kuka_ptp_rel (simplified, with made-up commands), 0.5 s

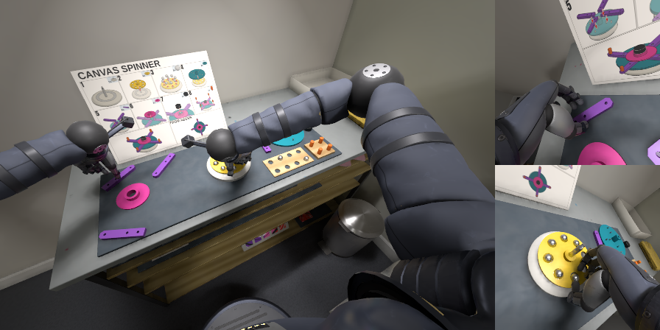R joints 100 26 -113 110 59 -87 121, 534 -117 890, 0 0 -100, 84 -55 0, 12, tips 18 28 107, 18 66 108, 6 44 73, -9 40 63, -21 39 58. L joints 85 41 -92 91 49 -87 95, 633 265 900, 0 0 -100, -74 -68 0, 32, tips 15 -23 125, 24 -70 126, 6 -70 125, -10 -40 66, -21 -39 59. Torso joints 647. Base. Camera 126 -25 1357, 64 -22 -74, -32 -95 0

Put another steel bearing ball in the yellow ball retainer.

R: PTP_REL {A1 5.22, A2 14.86, A3 -2.35, A4 6.49, A5 -3.15, A6 10.73, A7 -18.83}
R: GRIP(11.4)
R: SET_index({index_x -1.0, index_y -0.2, index_z -1.1})
R: SET_ring({ring_x -1.0, ring_y -0.1, ring_z 3.0})
R: SET_little({little_x -0.3, little_y -0.1, little_z 1.6})
L: GRIP(32.2)
